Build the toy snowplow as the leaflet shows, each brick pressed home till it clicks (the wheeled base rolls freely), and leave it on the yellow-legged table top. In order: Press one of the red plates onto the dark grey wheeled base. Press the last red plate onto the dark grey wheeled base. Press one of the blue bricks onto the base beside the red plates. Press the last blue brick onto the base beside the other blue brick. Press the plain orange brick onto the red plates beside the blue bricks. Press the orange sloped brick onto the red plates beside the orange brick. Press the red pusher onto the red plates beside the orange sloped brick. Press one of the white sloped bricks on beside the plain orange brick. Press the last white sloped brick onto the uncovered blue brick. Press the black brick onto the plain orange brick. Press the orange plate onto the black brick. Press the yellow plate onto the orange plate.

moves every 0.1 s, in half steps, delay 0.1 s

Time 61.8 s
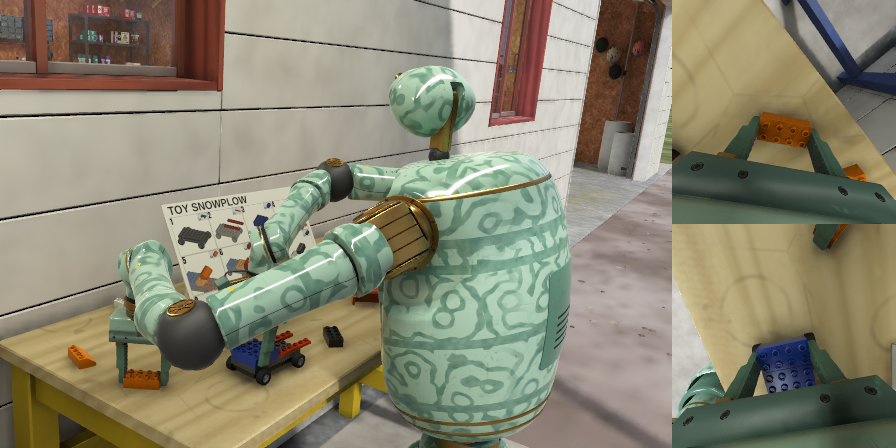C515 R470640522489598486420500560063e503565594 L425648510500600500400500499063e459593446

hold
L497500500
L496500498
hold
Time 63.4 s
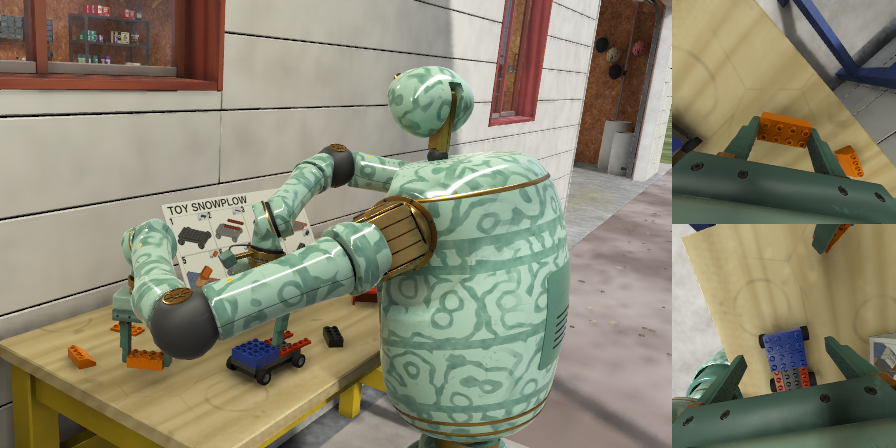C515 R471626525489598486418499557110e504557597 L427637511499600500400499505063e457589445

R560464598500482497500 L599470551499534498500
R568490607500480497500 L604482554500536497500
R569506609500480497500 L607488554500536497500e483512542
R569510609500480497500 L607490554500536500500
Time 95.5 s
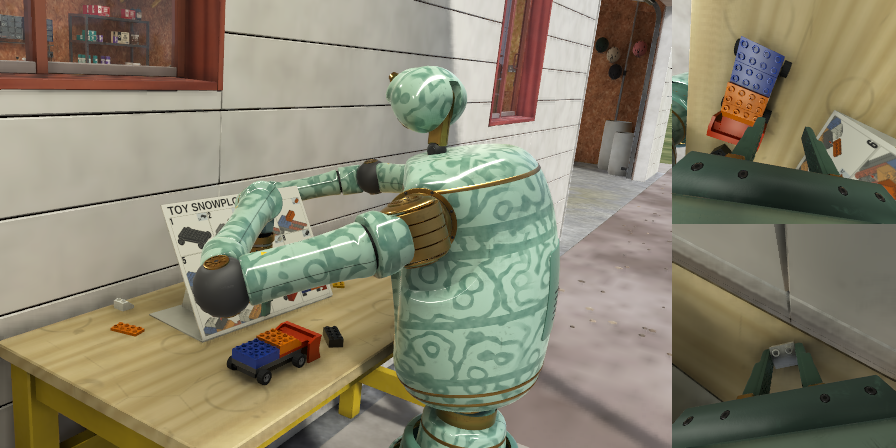C515 R443648676466594496487500599031e531576677 L468626548500600500412500547052e464587477

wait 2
R503492500 L498494488
R502484499 L494486477
R500470500 L486474455
R500464500 L481466436
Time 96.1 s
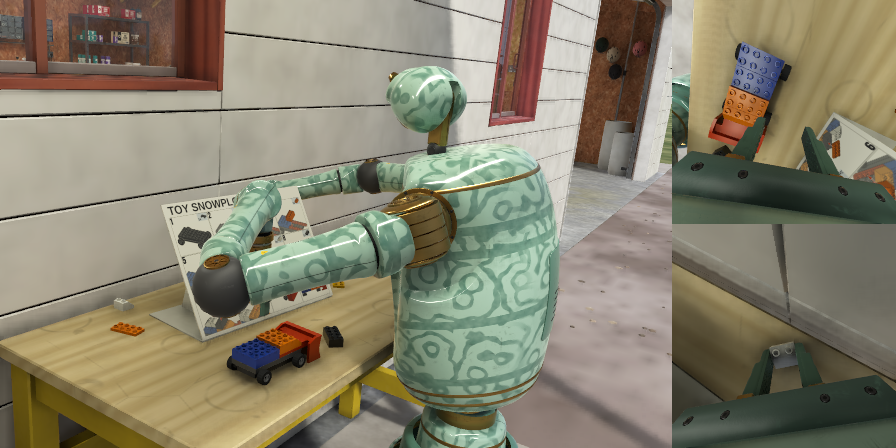C515 R443647676466594496487500599031e532575677 L468625546500600500412500547052e464586475

R500468500 L475458419
R502480499 L474454412e530468420
R502490499 L474456418e532472429
L478464433e529476445
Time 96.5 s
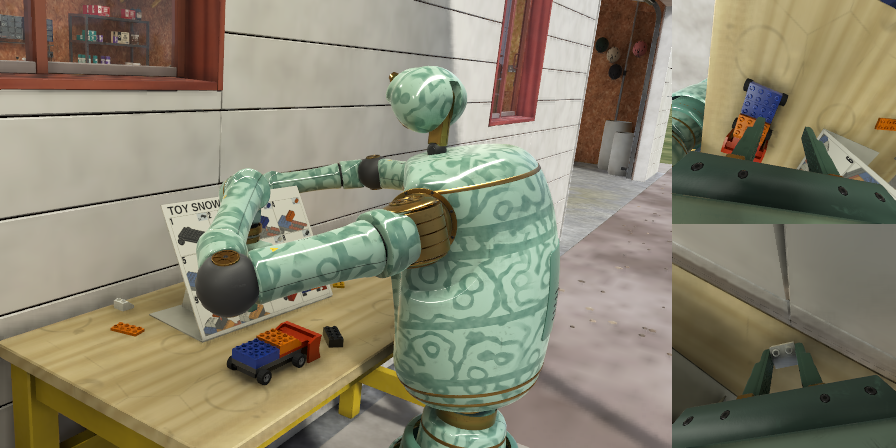C515 R443641676466594496487499599031e532573678 L462617530500600501412499547052e469580460

L486474455e522482464
L493486472
L497494487
hold
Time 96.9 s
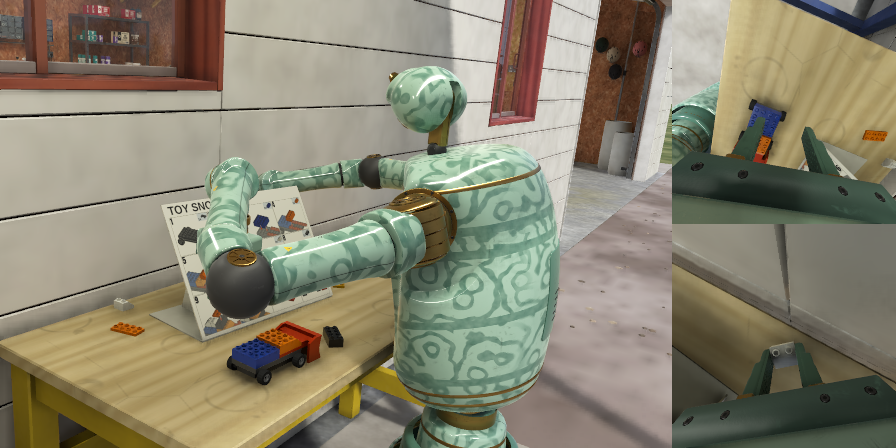C515 R443640676466594496487500599031e532573678 L459611520500600501412499547052e474576451

L502498499
hold
B500501499
B500504493
B500511481
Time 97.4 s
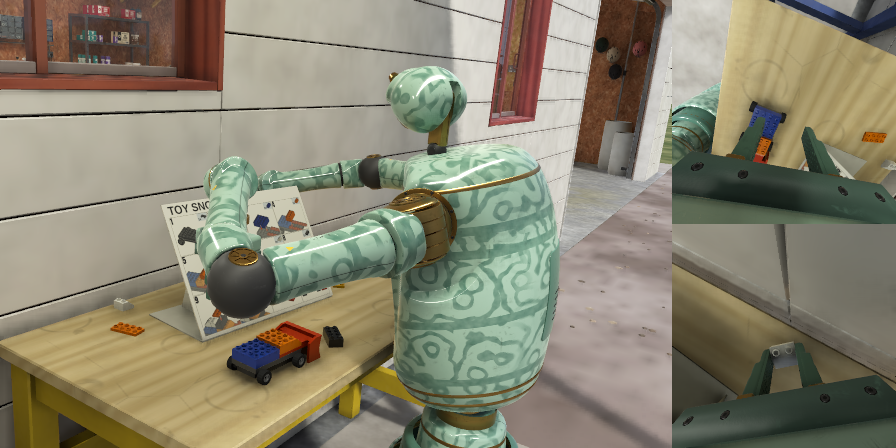C515 R443640676466594496487500599031e532573678 L459611519500600500412500547052e474576451

B499519467
B499527455
B500534444
B500539434
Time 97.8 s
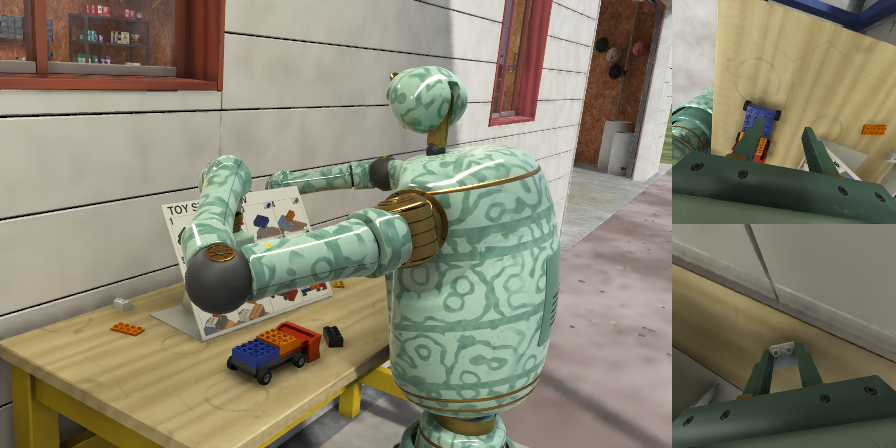C515 R452640681466594499495500600031e541573675 L455611523500600500416500554052e464576453

B501543427
B501546423
B501547421
B500546422
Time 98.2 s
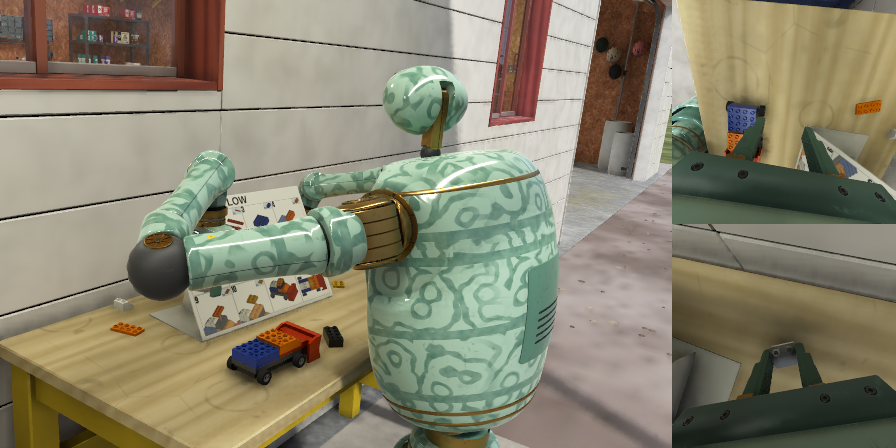C515 R476640688466594506516500599031e562573664 L446611533500600500429500570052e441576463

B500543426
B501540432
B501535440
B500529451
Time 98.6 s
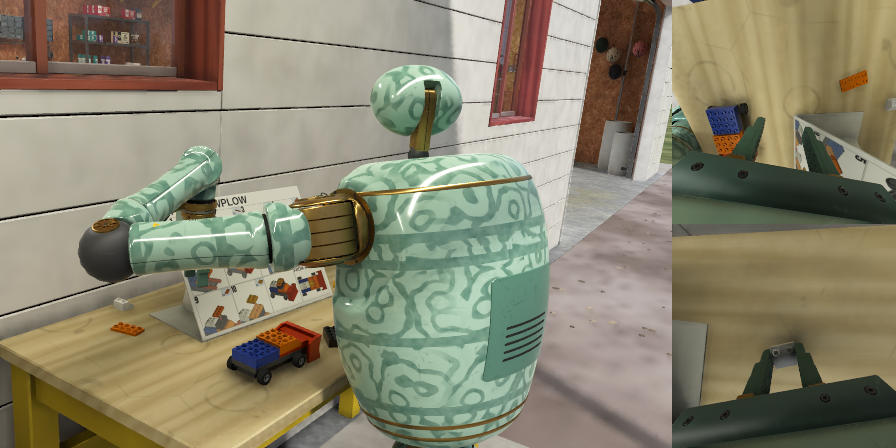C515 R502640690468594513537500593031e581573648 L440611545500600500446500584052e420576478

B499522463
B499514477
B500506490
hold
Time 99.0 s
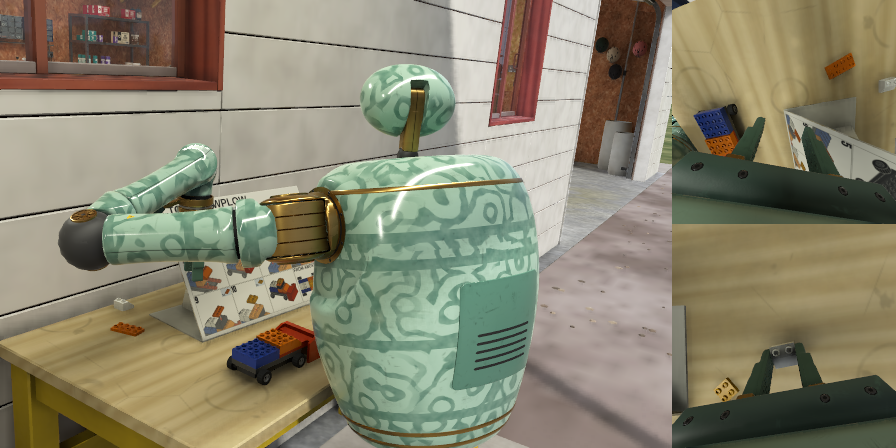C515 R516640688470594517547499588031e590573638 L437611551500600500456500590052e410576487

hold
hold
hold
hold
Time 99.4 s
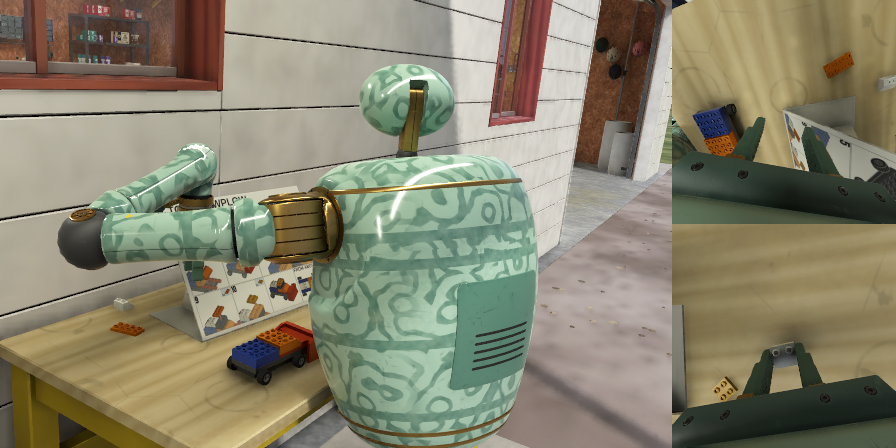C515 R516640689470594517547500588031e590573637 L437611552500600500456500590052e409576488

hold
R502484499 L487502497502498499500
R501470494 L469508497502494496500
R498462466500494500500 L440516500503488495500
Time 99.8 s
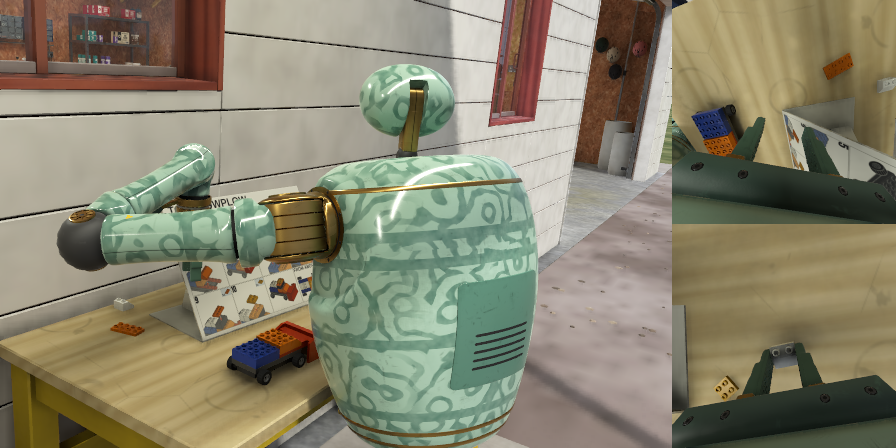C515 R516638689470594517547499588031e590572637 L436612552501600501455500589052e410576487

R494464433500488500500 L415524508505482491500
R492472403500480500500 L402532526508478488500
R490484384499476498500 L400536546511474485500
R489492374497472500500 L410540570513470484500
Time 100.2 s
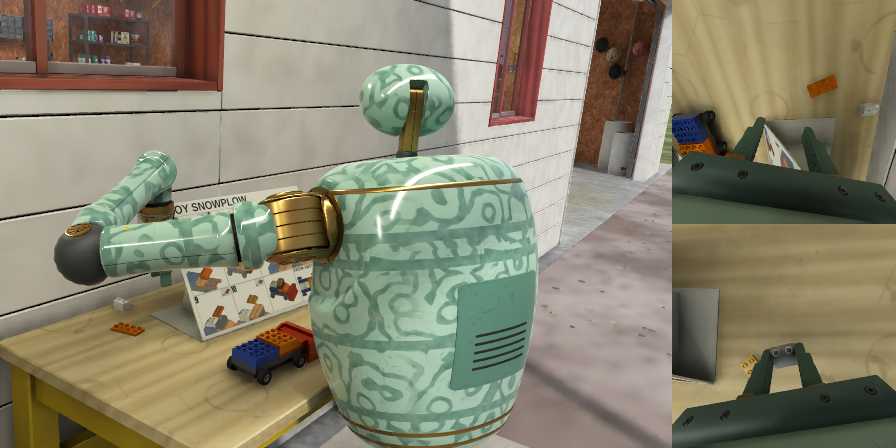C515 R515632673468594514538499592031e597568637 L418617556508600505443500582052e410580482

R491494373497470500500 L419540587514470486500
R491494373497470500500e516488497 L429538600514470489500
R490494371499470498500 L435538603514470489500
R490492371499468498500 L439540602515472490500
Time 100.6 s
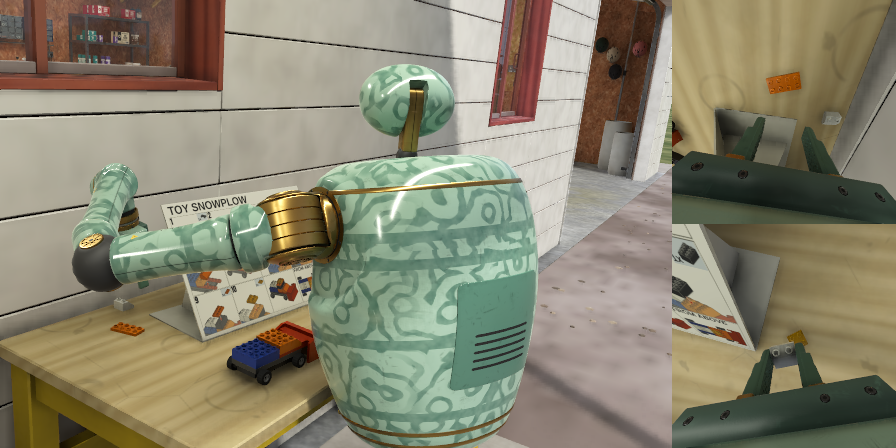C515 R513630648466594507519499598031e602567636 L402626574517597517427501568052e412588494

R491492370497466500500 L444542596515476493500
R490494371497466500500 L459546570510482497500
R487494371499466498500 L476546543507488499500
R481494370500464500500 L490538519
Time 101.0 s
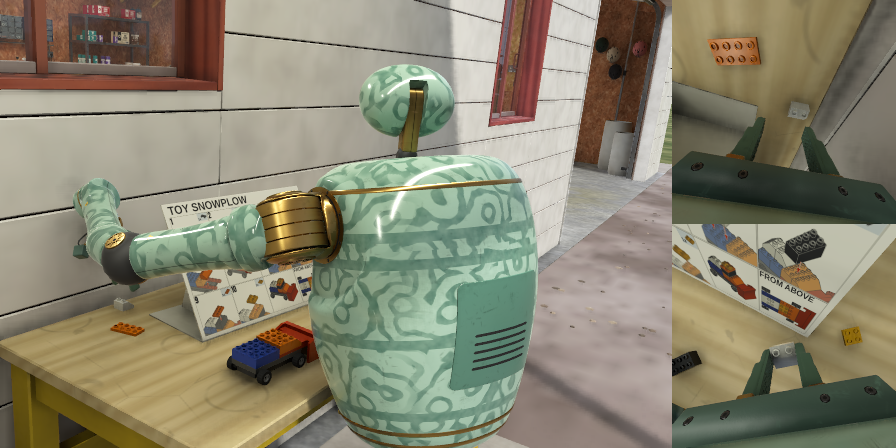C515 R510629621466594499496499600031e600565636 L392635591520594526418502557052e417591513

R475492373498464501500 L497524505
R468492376497466500500 L498510501
R460492380499466498500 L501502502
R454492382500466500500
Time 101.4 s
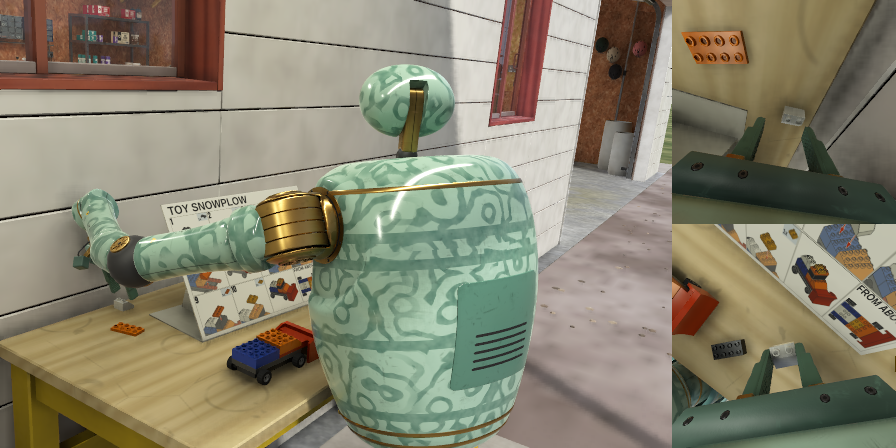C515 R505627595467594490471500596031e587565638 L390640592519594528417500556052e419593515

R451492385498466501500
R449492384498466501500
R449494384500468500500 L500498500
R449492384500470500500
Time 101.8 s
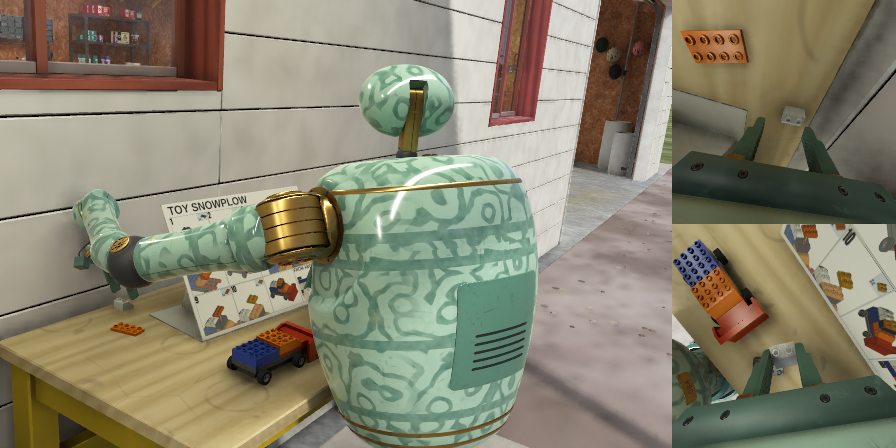C515 R494626571471594483448500586031e562564634 L391640592519594528417500556052e419593515

R450492386498470501500
R448492387498470501500
R448492387498472501500
R450496389498474501500
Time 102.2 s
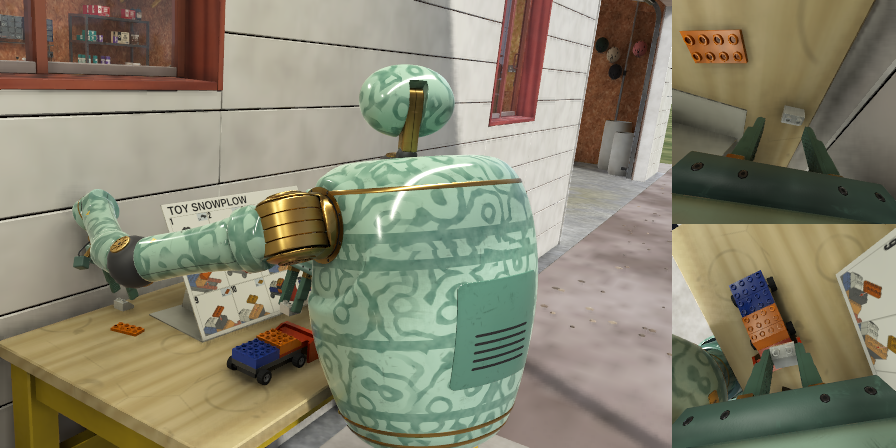C515 R484625547476594477431500573031e539563623 L391640592519594528417500556052e419593515

R453502396498476501500
R466516424498482501500
R478528458500490503500
R489530483
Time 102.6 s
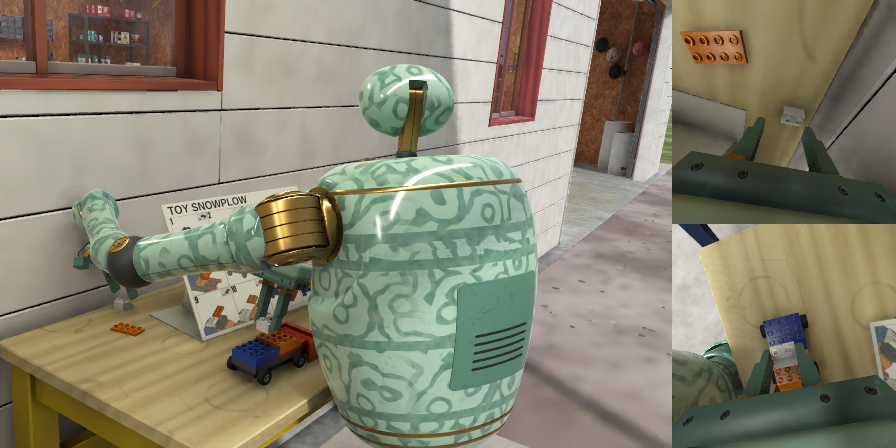C515 R476627529480594473421501562031e523565607 L390640592519594528417500556052e419593515

R498522494
R500512500
hold
hold
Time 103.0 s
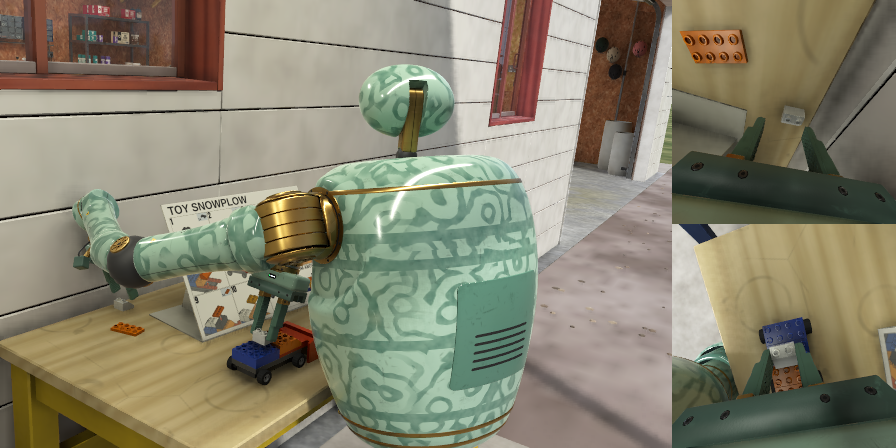C515 R475631527479594473421500561031e522569605 L391640592519594528417500556052e419593515

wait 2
R497502503 L498504504
R495506504 L496514508
R498506504499498498500 L495524509
L496530508502498499500
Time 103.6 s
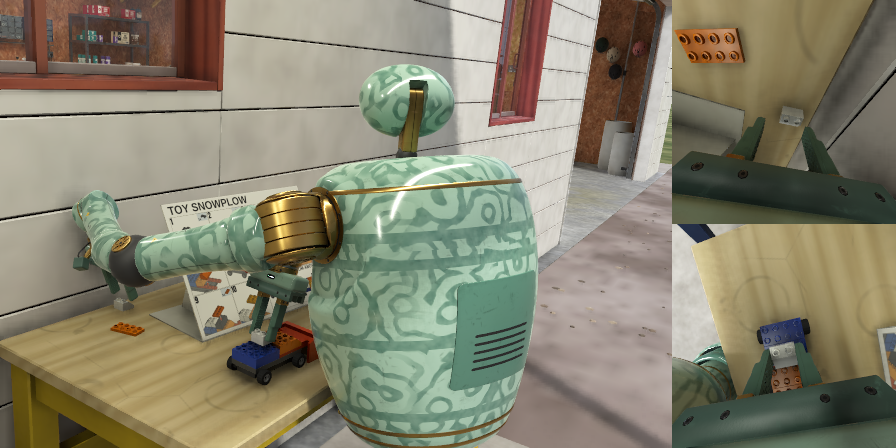C515 R474631528479594473421500561031e522570605 L390641593519594528417500556052e419593517

R500500500500500500500 L498526504
L498518501
L500508500
hold
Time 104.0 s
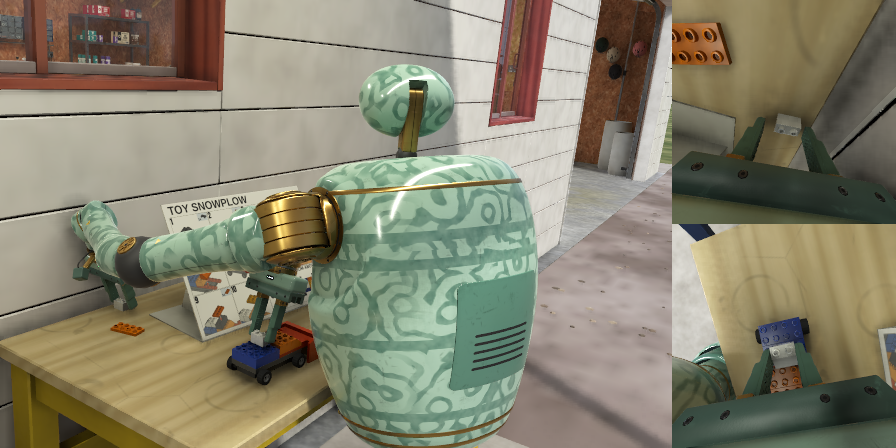C515 R474632528479594472420500561031e522570605 L389647594519594529416500555052e421594519

R502498499
hold
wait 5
R502508499 L500498500500500500466
R502516499
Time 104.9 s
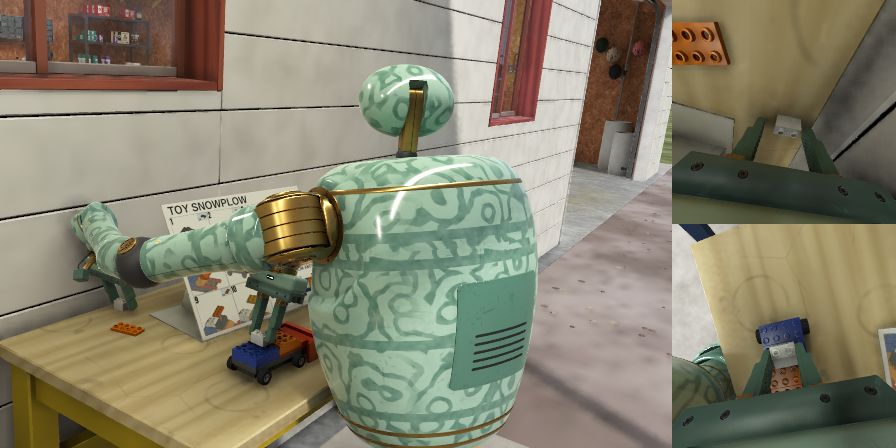C515 R474632528479594472420500561031e522570605 L389647594519594529416500555052e421595519

R502522499 L502498499
R503530500502500499500
R503530500
hold
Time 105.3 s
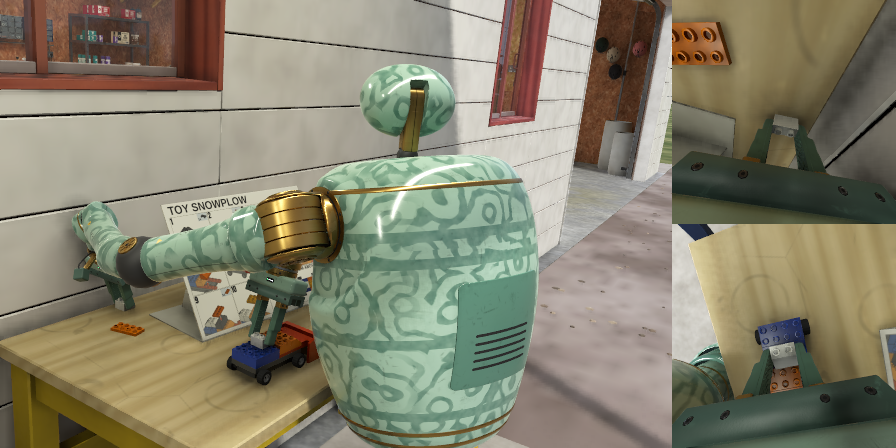C515 R474633528478594472421500561032e522571605 L390647594519594529416500555031e421595519

hold
hold
hold
hold
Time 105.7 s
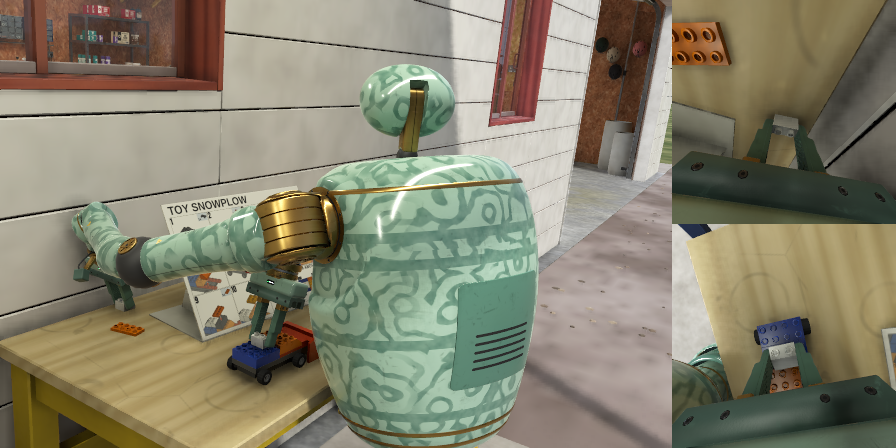C515 R474634528479594472421500561031e522572605 L390647594519594529416500555031e421595519

hold
L498498501
hold
hold
hold
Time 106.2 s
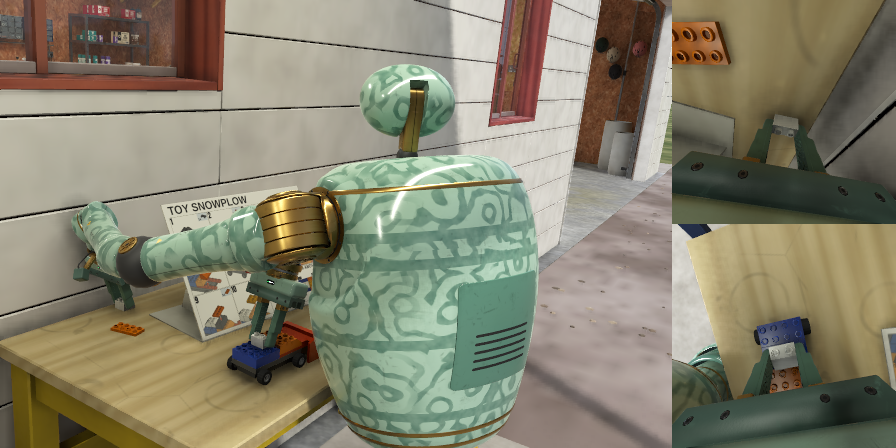C515 R474634528479594472421500561031e522572605 L389647594519594529416500555031e421594520

R502510499
R502500499500500500500
R502498499
R500496497
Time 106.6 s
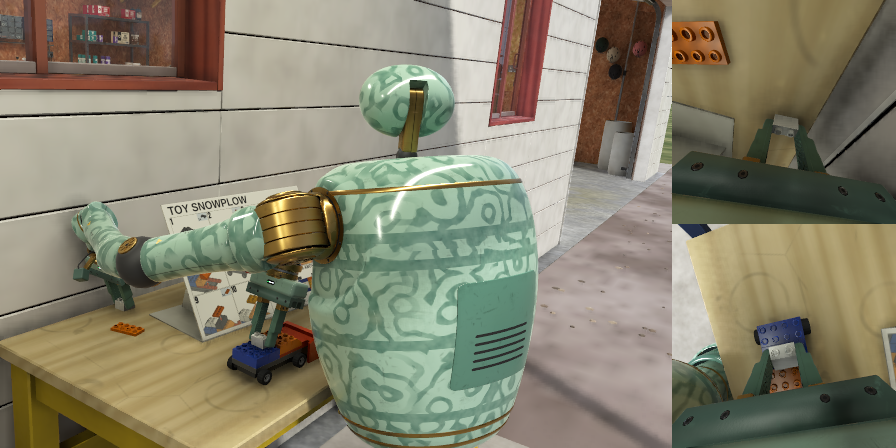C515 R474634528479594472421500561031e522572605 L389647594519594529416500555031e421595520

R500498497495500504500
R502500499491500508510
R503500500492500506505 L500500500
hold
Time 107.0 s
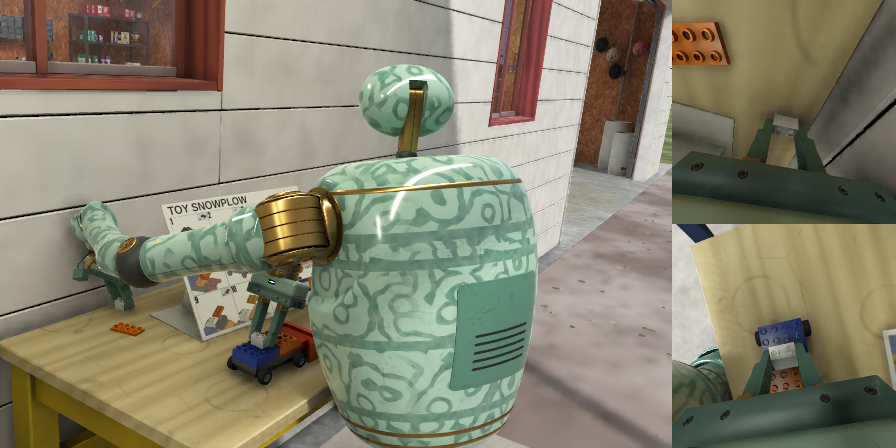C515 R474634528476592469421500561038e523573607 L389647594519594529416500555031e421594519

hold
R502500499502500499507
R500498500505500496500
R500494500509500492500
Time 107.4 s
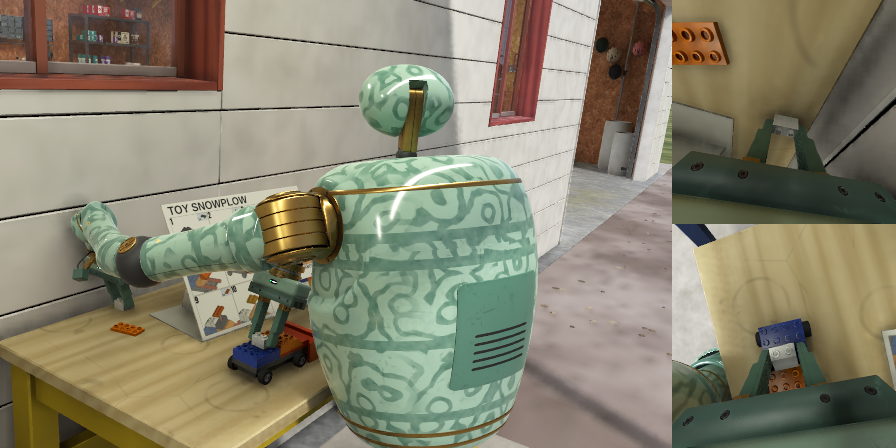C515 R474634528475592468421500561040e524574608 L389647594519594529416500555031e421594520

R500492500515500487500
R501494502519500485500
R501496502517500486500
R501498502511500491500
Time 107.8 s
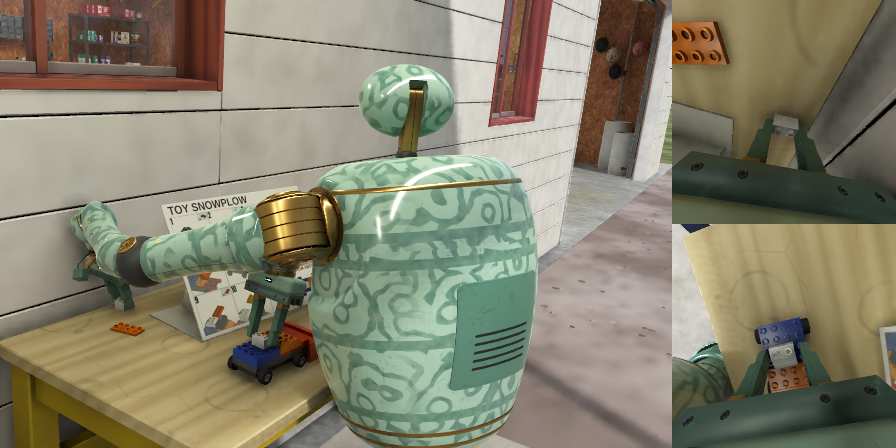C515 R474633528483596477421500561043e520568602 L389647594519594529416500555031e421594520

R500498500506500495500
hold
hold
R503500500501500502475
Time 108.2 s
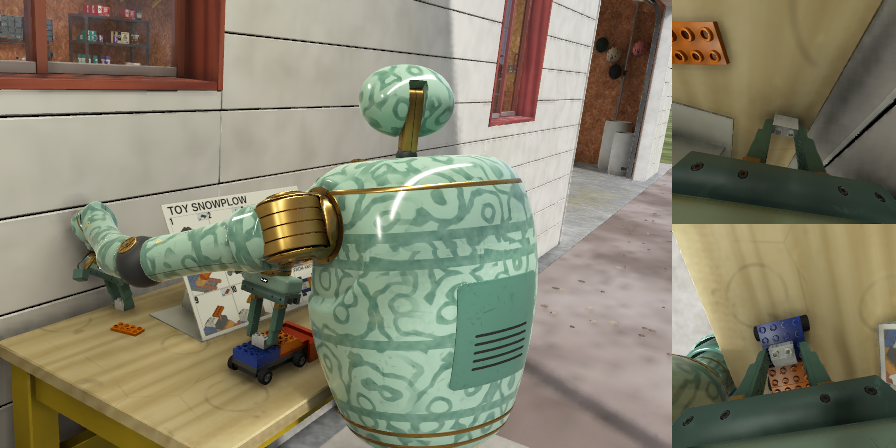C515 R474633528488598483421501561043e518565599 L389647594519594529416500555031e421594520

hold
hold
hold
hold
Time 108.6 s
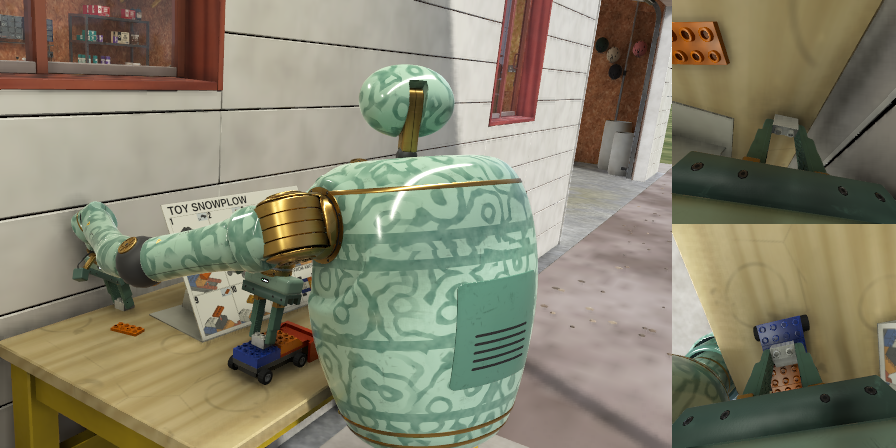C515 R474633528487598483421500561031e518565599 L389647594519594529416500555031e421594520

hold
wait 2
R500502500
R500508500
R502516499
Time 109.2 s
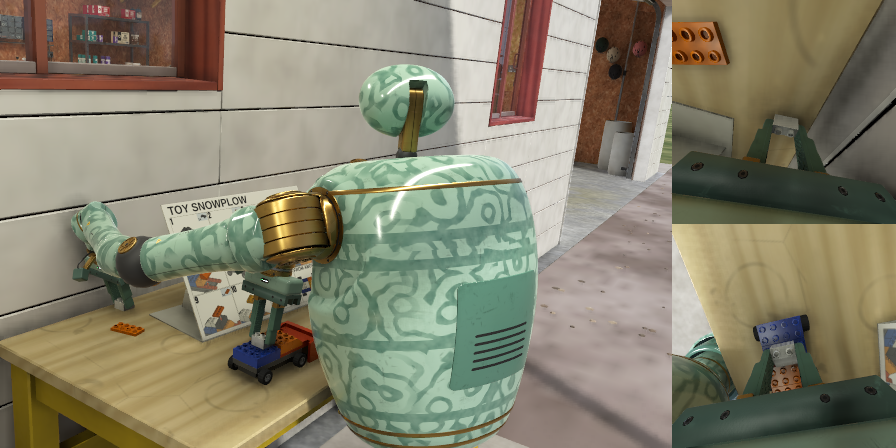C515 R474633528487598483421500561031e518565599 L389647594519594529416500555031e421594520

R503522500
R503520500
hold
hold
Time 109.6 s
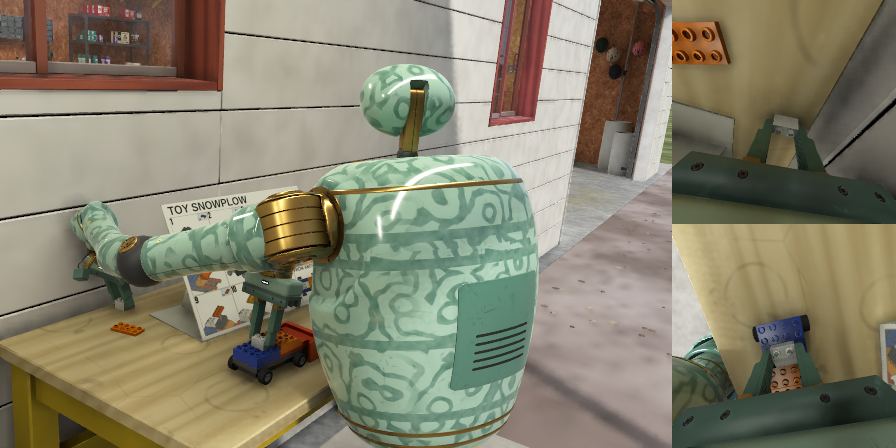C515 R474634528486598483421500561031e518566599 L389647594519594529416500555031e421594520

hold
hold
R503510500
R502502499500500500510
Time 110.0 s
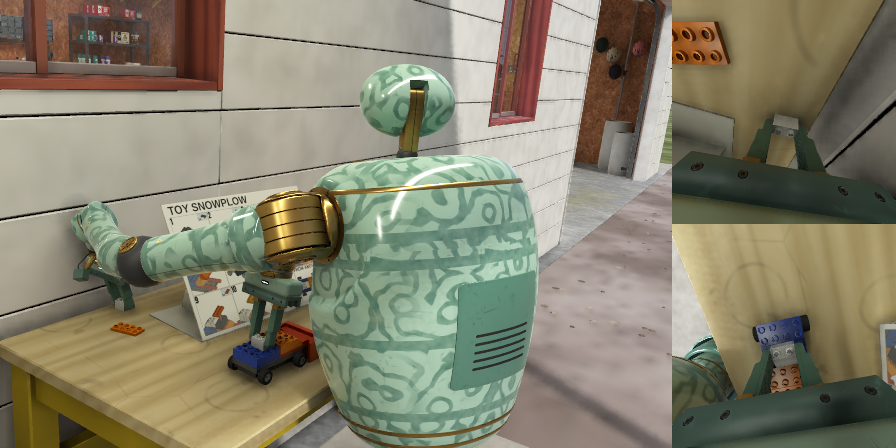C515 R474634528486598483421500561031e518566599 L389647594519594529416500555031e421594520

R502500499500500500504
hold
R502498499
R500496500500500500513 L502498499
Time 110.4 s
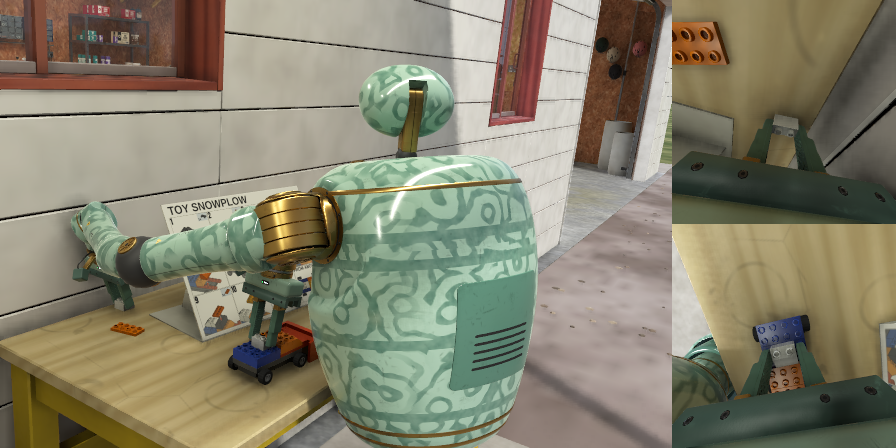C515 R474634528486598483421500561035e518566599 L389647594519594529416500555031e421594520

R500484500 L505492493
R504472505 L511482485
R519464526 L520462471
R536466553500500500536 L529450460
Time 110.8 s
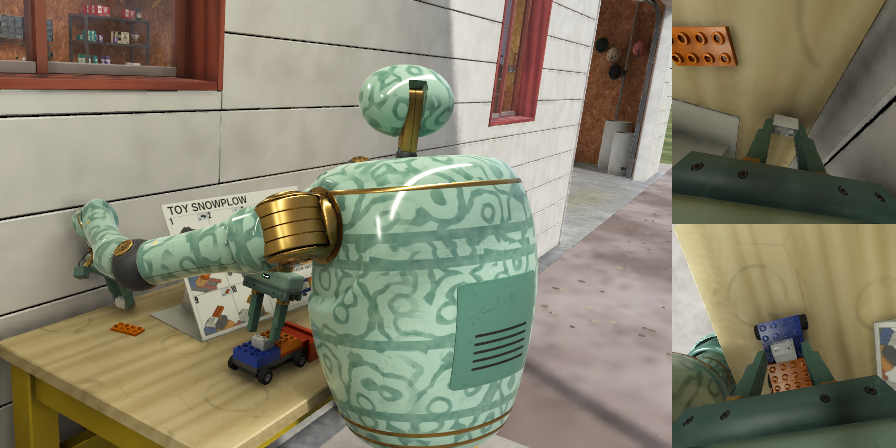C515 R475630529486598483421500561048e518564600 L391644593519594529416500555031e420595517

R552476582 L532444458
R563486598 L531448459
R568494607e592502590 L524462470
R569496606500500497500e600508583 L516476479
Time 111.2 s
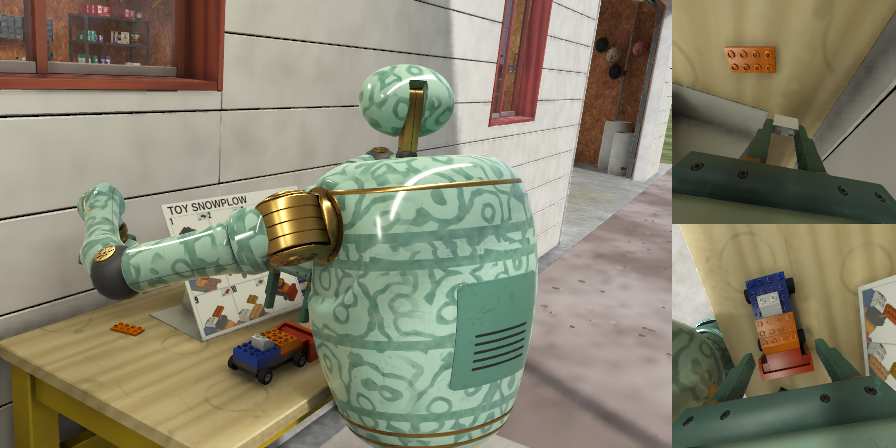C515 R486625547486597482421499561084e530559614 L396634584519594529416500555031e416594504

R569498606
R568498605 L502496496
R562498594
R552498579
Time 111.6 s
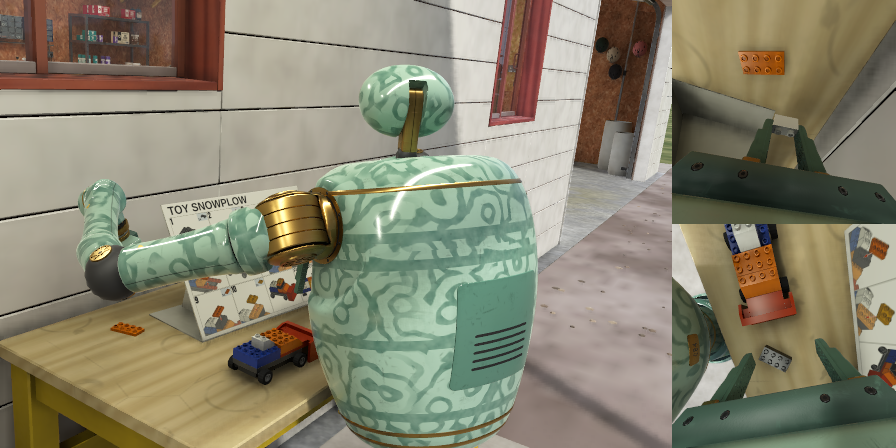C515 R499625569486597482421500561084e552561630 L398632582519594529416500555031e415594501

R537500555
R522500533
R511500517
hold
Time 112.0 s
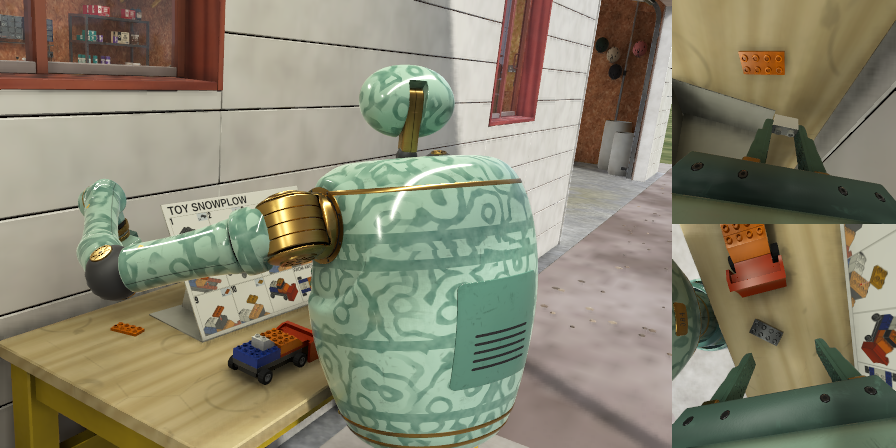C515 R506625579486598483421500561084e567561636 L398632582519594529416500555031e415594501

R500500500500500500500
hold
hold
B492504501
B480510502
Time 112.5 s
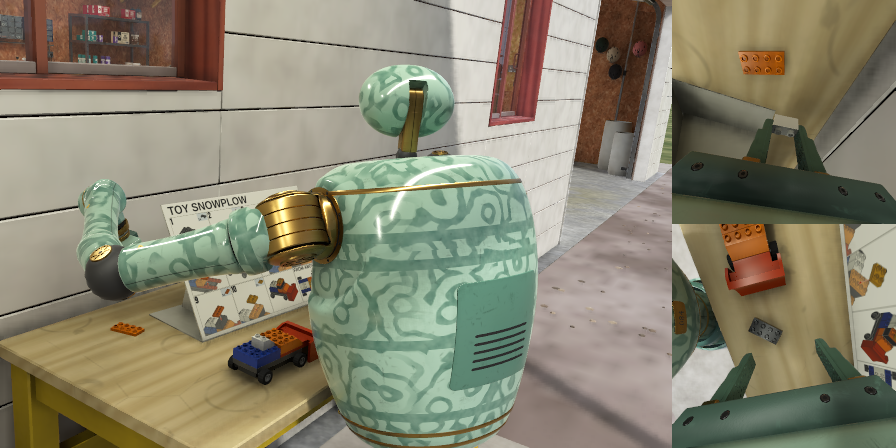C515 R506625580487598483421500561084e568562636 L398632582519594529416500555031e415594501

B467516503
B462519504
B465518504
B474513503
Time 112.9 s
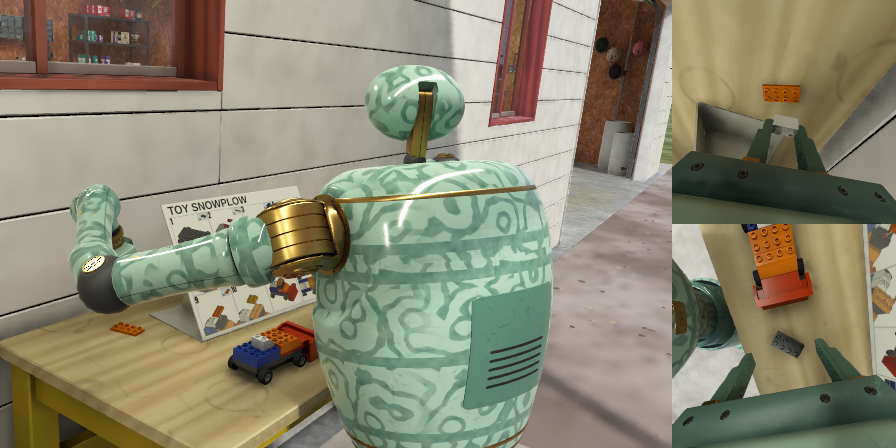C515 R508625564487598483420500560084e569562623 L400631565519594529416500554031e417594487

hold
hold
hold
hold
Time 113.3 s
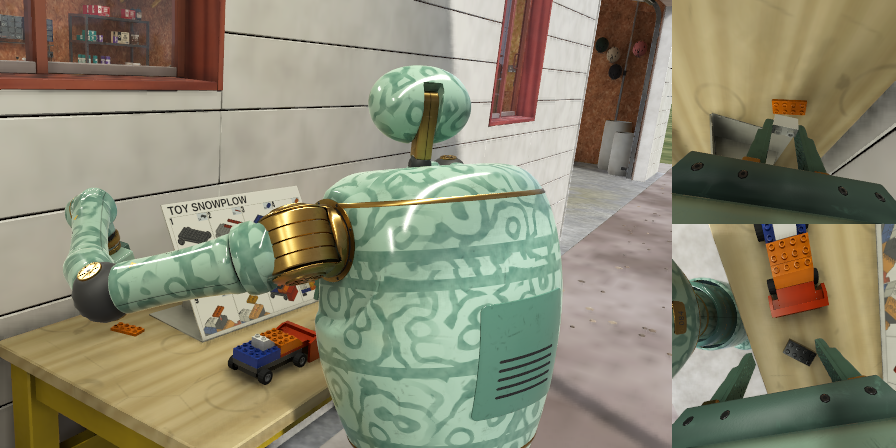C515 R509625559487598482420500560084e570561616 L400632560519594529416500554031e418594479

hold
hold
hold
L511496494500510500500
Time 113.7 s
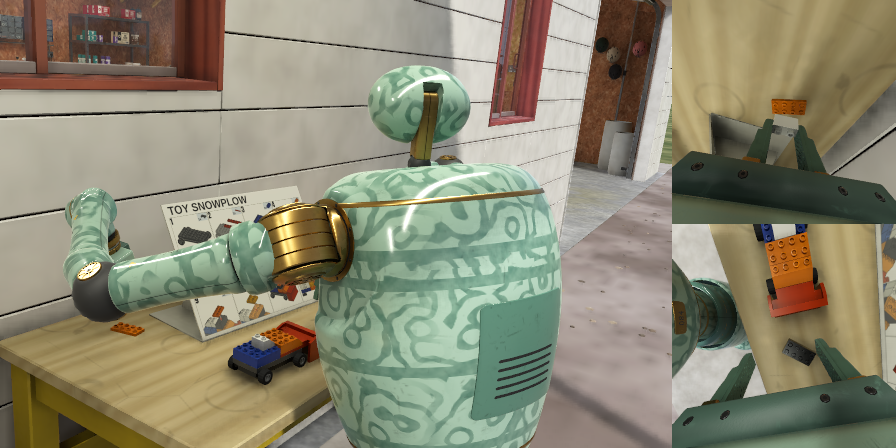C515 R508625559487598482420500560084e570562616 L400632560519594529416500554031e418594479

L524494488500522500500
L543490480500540500500
L560488472500556500500
L567484465500570500500
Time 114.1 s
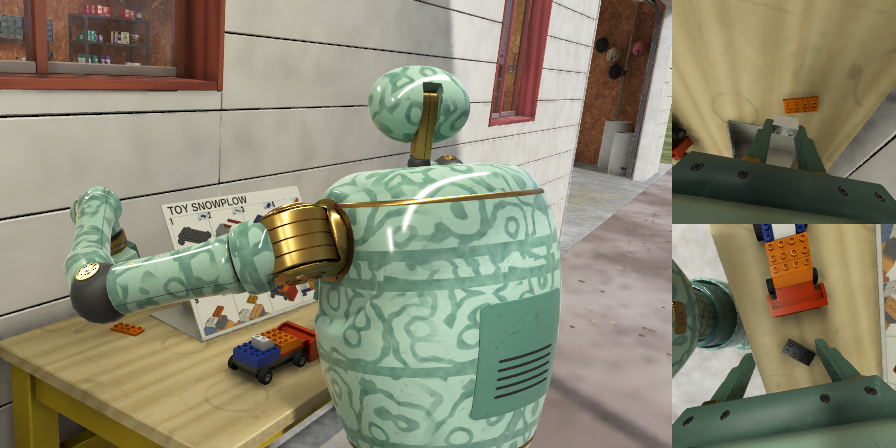C515 R508625559487598482420500560084e570562616 L406630557524594525429500570031e418594478

L569484464499576498500
L567484465499578498500
L564484465497580500500
L562484465498580501500
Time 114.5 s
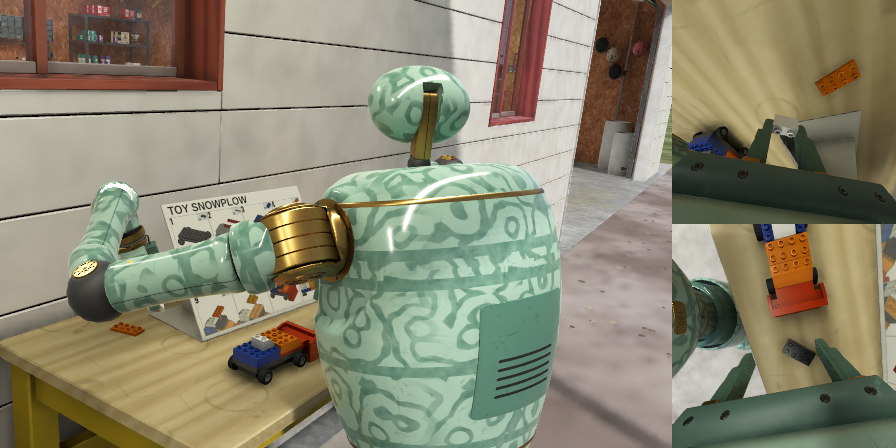C515 R508625559487598482420500560084e570562616 L420628550533594509475500597031e417592476

L560484466500580500500
L559486467499580498500
L556486467499580498500e490462510
L556486467500580500500e488450510
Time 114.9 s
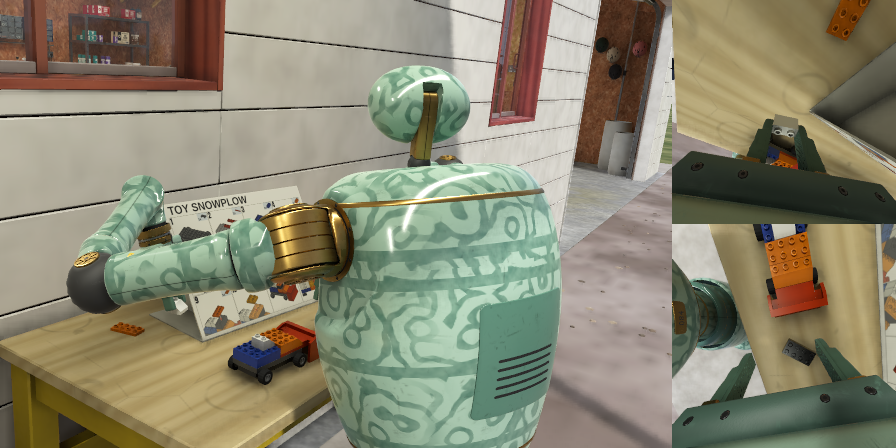C515 R508625559487598482420500560084e570562616 L433625543533594489532500595031e417590478

L553484467500578500500e489448512
L554484468500578500500e491448518
L553486470499578498500e495450522
L553486470499578498500e498454523
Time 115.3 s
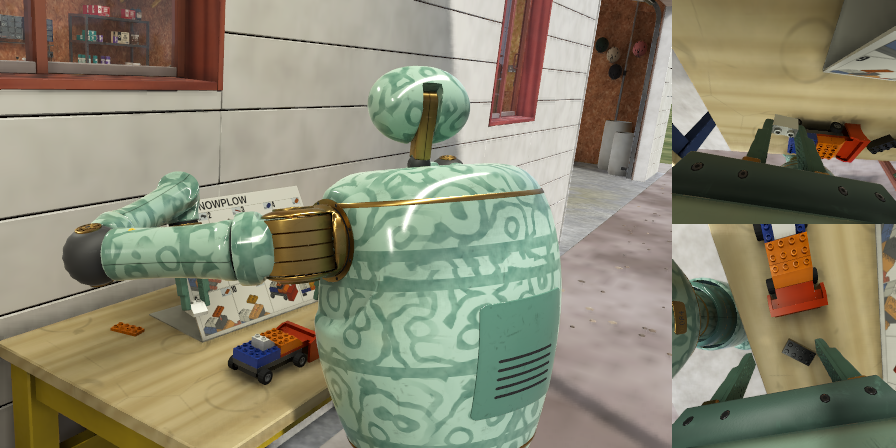C515 R508625559487598482420500560084e570562616 L444622536521594474578500563031e414580480

L554484471500578500500e503456532
L554484471500578500500e504458533
L555486473498578501500e506458536
L557490471498578501500e510466541
